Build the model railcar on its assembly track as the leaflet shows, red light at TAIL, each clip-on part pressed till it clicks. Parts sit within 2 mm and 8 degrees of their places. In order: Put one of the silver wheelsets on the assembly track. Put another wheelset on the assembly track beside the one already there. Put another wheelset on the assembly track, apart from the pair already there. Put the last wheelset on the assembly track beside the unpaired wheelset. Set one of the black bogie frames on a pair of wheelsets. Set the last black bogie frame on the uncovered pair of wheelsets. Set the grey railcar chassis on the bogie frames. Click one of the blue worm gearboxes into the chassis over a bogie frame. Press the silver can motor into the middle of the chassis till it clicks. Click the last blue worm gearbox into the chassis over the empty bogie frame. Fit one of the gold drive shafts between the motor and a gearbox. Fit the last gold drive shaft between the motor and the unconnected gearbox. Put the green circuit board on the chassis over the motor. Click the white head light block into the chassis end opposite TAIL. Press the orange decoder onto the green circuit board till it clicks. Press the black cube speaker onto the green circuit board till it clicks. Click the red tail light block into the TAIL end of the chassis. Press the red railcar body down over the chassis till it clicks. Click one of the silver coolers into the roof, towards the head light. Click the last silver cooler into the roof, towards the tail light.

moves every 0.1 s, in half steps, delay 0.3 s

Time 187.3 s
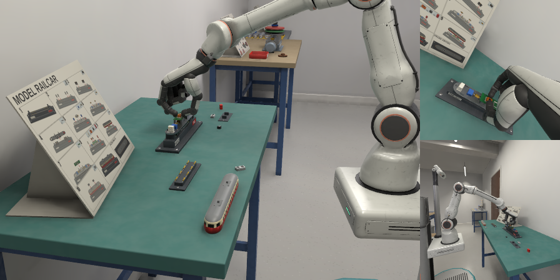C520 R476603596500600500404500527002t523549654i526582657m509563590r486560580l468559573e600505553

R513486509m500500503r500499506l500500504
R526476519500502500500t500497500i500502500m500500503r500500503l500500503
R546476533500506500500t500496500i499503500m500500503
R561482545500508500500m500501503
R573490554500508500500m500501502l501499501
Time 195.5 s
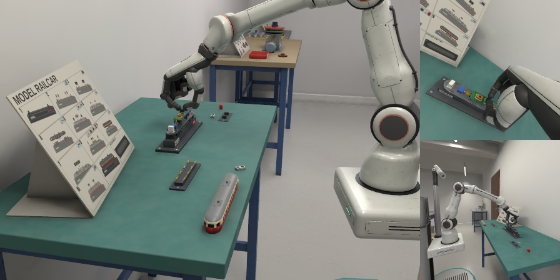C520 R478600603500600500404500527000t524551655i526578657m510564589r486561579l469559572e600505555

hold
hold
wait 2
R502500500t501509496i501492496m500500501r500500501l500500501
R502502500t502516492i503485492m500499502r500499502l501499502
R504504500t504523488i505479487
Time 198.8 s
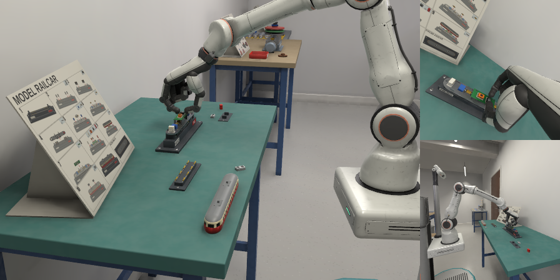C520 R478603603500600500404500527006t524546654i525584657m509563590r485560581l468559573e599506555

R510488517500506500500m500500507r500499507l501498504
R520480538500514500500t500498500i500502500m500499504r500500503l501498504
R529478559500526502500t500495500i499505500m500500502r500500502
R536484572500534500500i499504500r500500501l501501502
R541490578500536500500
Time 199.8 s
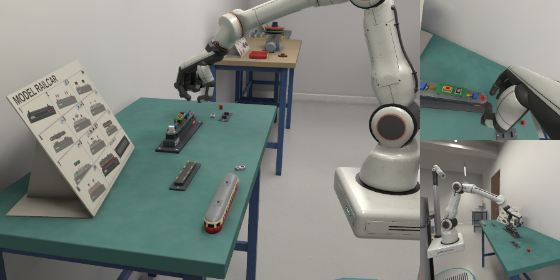C520 R490598628499600499421500561013t525542655i524591657m509562605r486557594l470556584e602505558

R541502580502536498500
R541504582504538498500
R539506580504536498500
R539506580504538498500
R539510578502538498500
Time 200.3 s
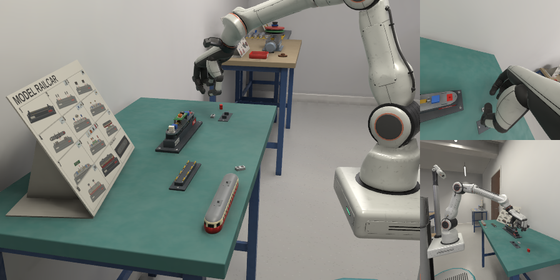C520 R500598650499600499447501585013t525542655i524591657m509562605r486557594l470555585e600507563

R539512580502538500500
R537518576502536500500
R536524570502532498500
R526526551504522498500
R516526530
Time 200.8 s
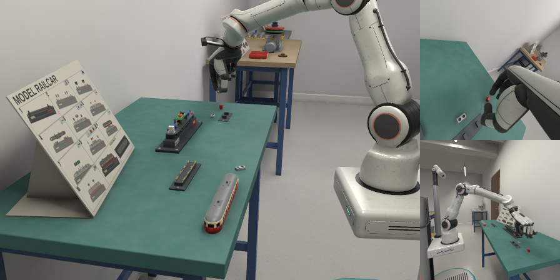C520 R509601670499600499477501597013t525542655i524591657m509562605r486557594l470555585e596510569

R505516511
hold
hold
R502498498
R502498498500502500500
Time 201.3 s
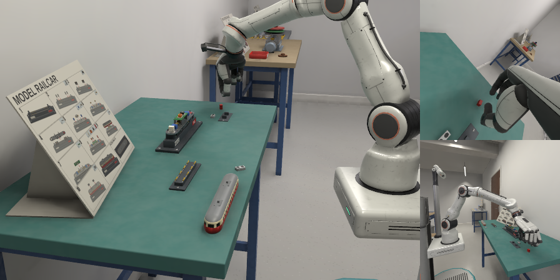C520 R514607680500600500489500599013t525542655i524591657m509562605r486557594l470555585e592514576

hold
R496506498
R490518497
R488530497
R494534497
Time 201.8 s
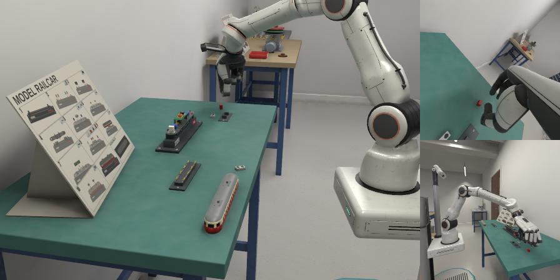C520 R514607680500600500490500600013t525542655i524591657m509562605r486557594l470555585e592514576

R500534498
R502528498
R502522498
R502514498
R502508498
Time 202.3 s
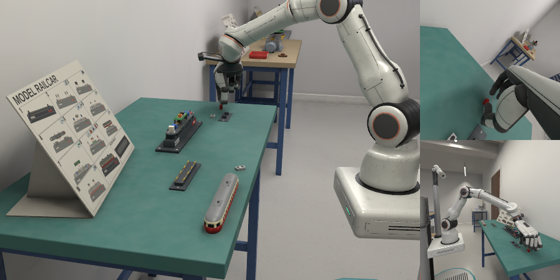C520 R512616680500600500490500600013t525542655i524591657m509562605r486557594l470555585e589517579

R502504498
R502502498
hold
hold
Rt500503500i501497500
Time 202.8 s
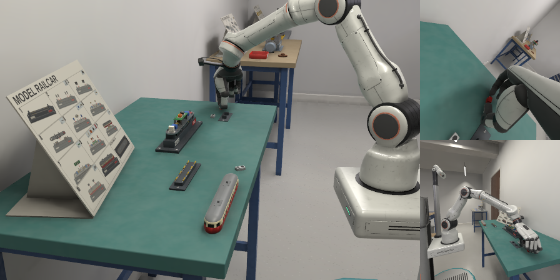C520 R512619680500600500490500600013t525542655i524591657m509562605r486557594l470555585e589517579

Rt500505500i501495500
Ri501495500
Ri500495500
Rt499502500i500495500
Ri500495500
Rt500503500i501494500
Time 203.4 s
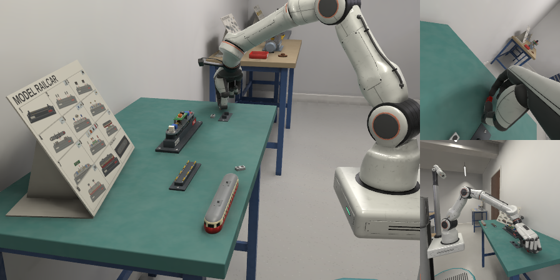C520 R512619680500600500490500600007t525546655i525587657m509562605r486557594l470555585e589517579

Rt500499500i500499499
Rt501502499i501498498m500500499r500500499l501500499
Rt501504498i501496497m500500496r500500496l501500496
Rt501506497i501495497m500500495
R500492498m500500495r500500496l501501496
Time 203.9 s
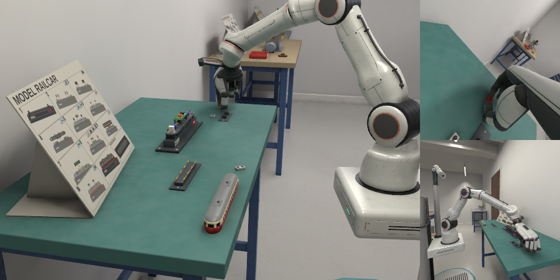C520 R512619680500600500490500600003t524547655i526582657m509562605r486557594l470555585e589517579

R500482498t500506498i500494498m500500495r500500496l501501496
R497466492500492500500m500500496r500501496
R494454483500482500500m500500496r500501496l500501497
R486452469500472500500t501505498m500500496r500501496l500501497
R479458456500466500500
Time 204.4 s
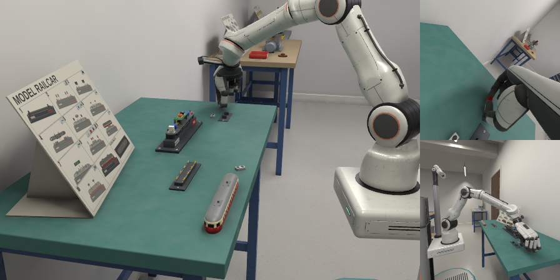C520 R511616679500600500488500599001t524549654i526581657m509562597r486557587l470556578e589516578

R474466447500464500500m500500496r500501496l500501497
R471472443498464502500
R471478441498464502500m500501497r500501497l500501498
R471480441498464500500m500502498r499502498l500501498
R471486441498464500500
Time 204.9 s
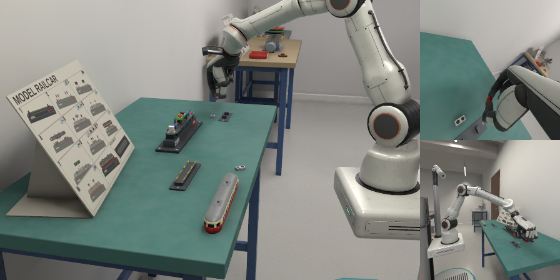C520 R506607669501600501462499592001t524549654i526581657m509562592r486558582l469558574e594512573

R471488441498464502500
R471490441498464502500
R469490441498464500500
R469494439498464500500
R471496441496466502500
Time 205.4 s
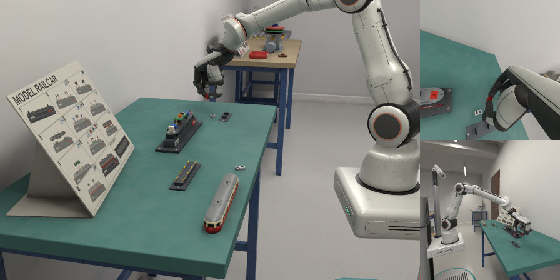C520 R497602652500600501430499572002t524549654i526581657m509564589r486560580l469559572e598508566

R469498439496464502500
R469498439498464500500
R469502439498464500500
R471504441496466500500
R476508450496476500500
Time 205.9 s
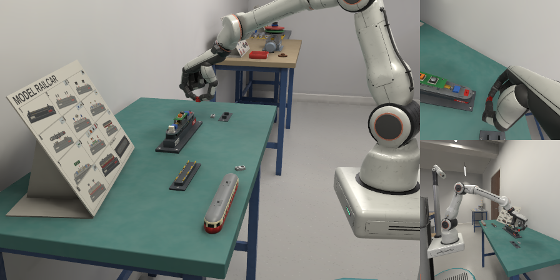C520 R489601637500600501412500547002t524549654i526581657m509564589r486560580l469559572e598508564

R482510462498486502500
R492506479
hold
R502498500
R502500500498500500500
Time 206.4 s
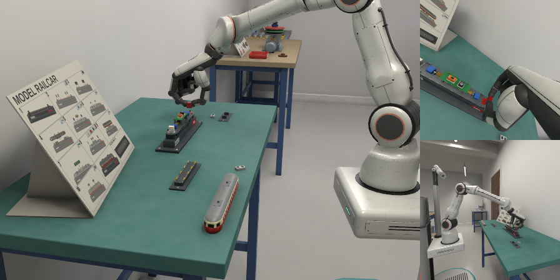C520 R482603625500600501403500526002t524549654i526581657m509564589r486560580l469559572e596508563

hold
hold
hold
hold
hold
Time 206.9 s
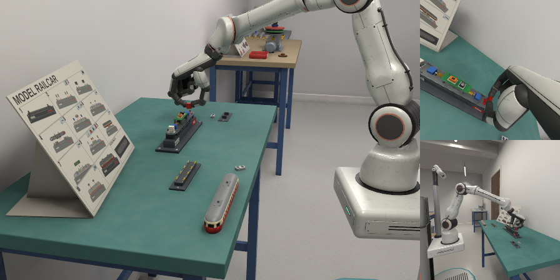C520 R482603625500600500403500526002t524549654i526581657m509564589r486560580l469559572e596508563

hold
hold
R502504498500498500500
R502510498
R502512500500498500500
R502510500
R502508500
R502506498
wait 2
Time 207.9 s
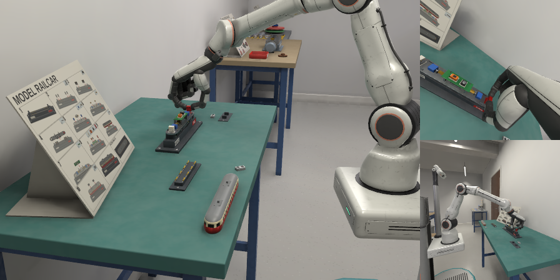C520 R482606624500600500403500525002t524549654i526581657m509564589r486560580l469559572e595509564

hold
R502500500t501507498i501492496m500500501r500501500l501500501
Rt502514494i503486492m500499502r500500501l501499502
R502504500t503521490i504480487
R504508500t503522490m499500500r500501500l501500500
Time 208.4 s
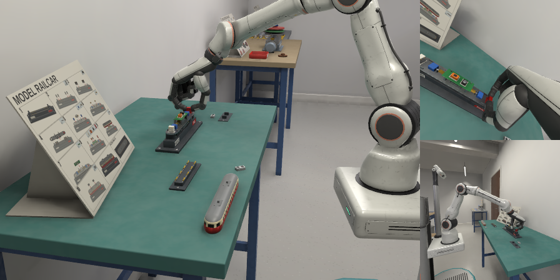C520 R482607624500600500403500525002t524549654i526581657m509564589r486560580l469559572e595509564

R504512498i504479487m500501499r500501499l500501499
R504516498i502478487m500501498
R504520498r500501499
R506522499
R506524497
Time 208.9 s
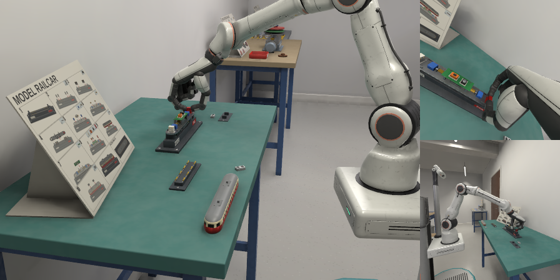C520 R482607625500600500403500525001t525550653i528581656m509564590r486561581l469559573e595509564

R506526497
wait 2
R504520498
R502512498
R500506498
R500504498
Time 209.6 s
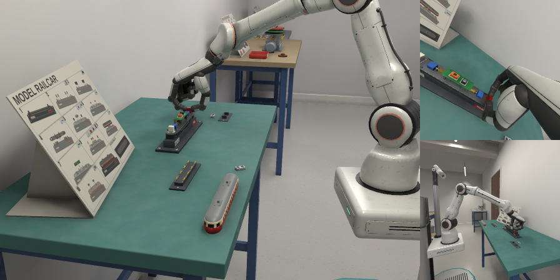C520 R482607625499600501403499525002t525549653i527581656m509564589r486561580l469559573e595509564

R500502498
Rt502517492i502483491
R502502498t500506497i500494497
Rt500499500i499500500
Rt500498500i499501500
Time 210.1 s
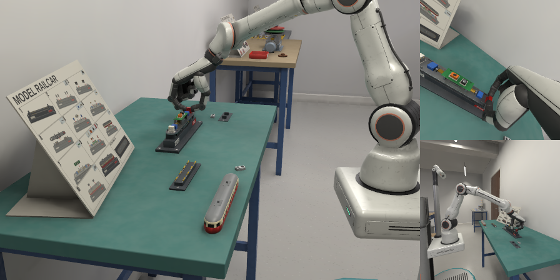C520 R482607625500600500403500525001t525549654i527581656m509564589r486561580l469559573e595509564

Rt500498500i500502500
Rt500498500i500503500
Rt500497500i500504500
Rt500497500
Rt500499500i500503500m500499503r500499502l500499502
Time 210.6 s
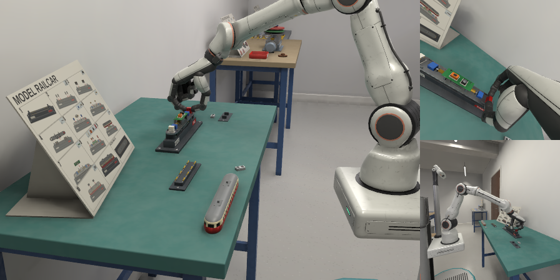C520 R482607625500600500403500525005t525547654i527582656m509564589r486561580l469559573e595509564

hold
R502494496r500499502
R502478486
R506462467t500498500i499503500m500500503r500499502l501499502
R513456440t499492501i498508500m500499507r500498506l500500504
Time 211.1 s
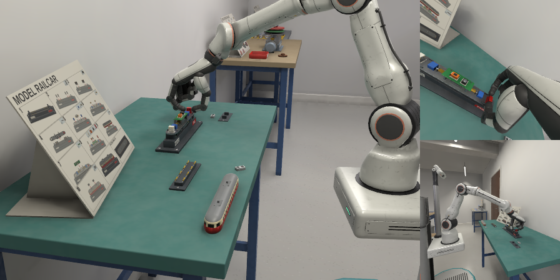C520 R482608624500600500403500525009t525544654i527587656m509563592r486560582l468558574e595509564

R517460416t498487502i497513500m500500508r500498506l501498507
R519466401m500500508r499500505
R520474393t499495500m500499506r500500503l501500502
R520480391t500499499i499502500m500499505r500500503l501500502
R520484391r500500503l501500502
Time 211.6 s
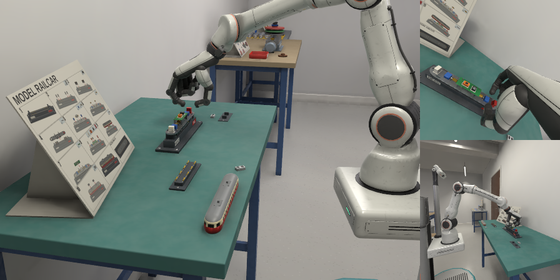C520 R485598610499600500403499525023t524535655i525597657m509563599r486558588l469557580e605504554

R520488391r500500503l501498503
R520490389498498500500r500499502l500499502
R520492389l500499501
R520494391r500499501
R520496391
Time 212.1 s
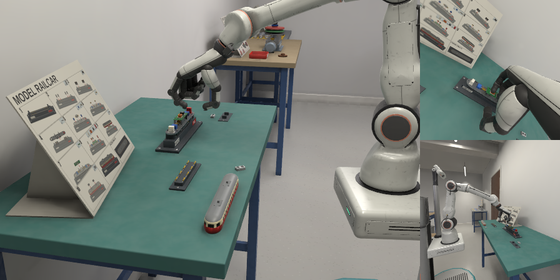C520 R490594584499600501403499525028t523532655i523601656m509562605r486558592l470556583e616501546

R520496391
R520498391
R520502391
R518504391
R518504391
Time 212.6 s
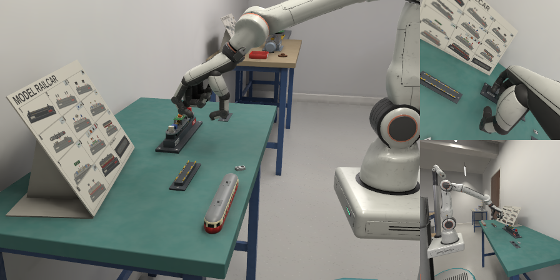C520 R496593551499600501403499525028t523532655i523601656m509562605r486557594l469555584e629501542

R520506391
R520508393496498498500
R518512393
R518514393498498498500
R520518391
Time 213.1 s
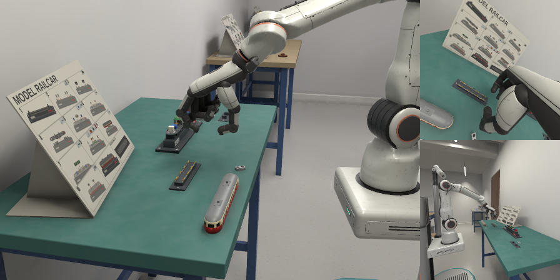C520 R501594522499600501403499525028t523532655i523601656m509562605r486557594l469555584e630501544

R520522395
R517528403
R515534418
R512538442
R507532469
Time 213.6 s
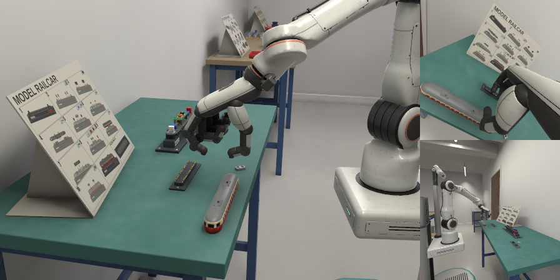C520 R505598495499600501403499525028t523532655i523601656m509562605r486557594l469555584e623501542

R503518490
hold
hold
hold
hold
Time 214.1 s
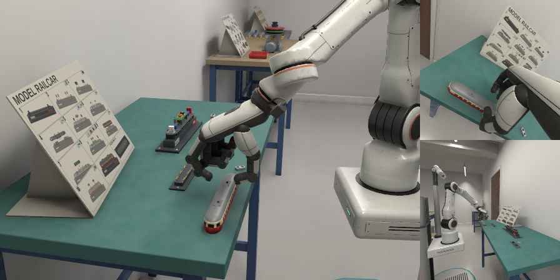C520 R508606481500600501403499524028t523532655i523601656m509562605r486557594l469555584e617501536

hold
R502498504
hold
R500500504
hold
hold
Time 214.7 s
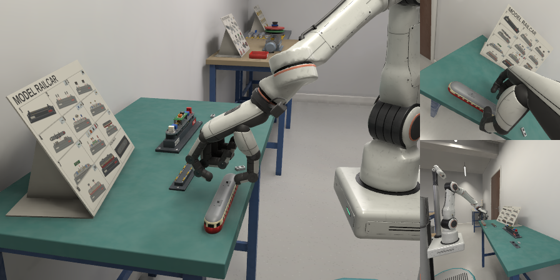C520 R508606482500600500403500524028t523532655i523601656m509562605r486557594l469555584e617501536

R502512502
R500528502
R500538502
R502538502
R502530502498500500500
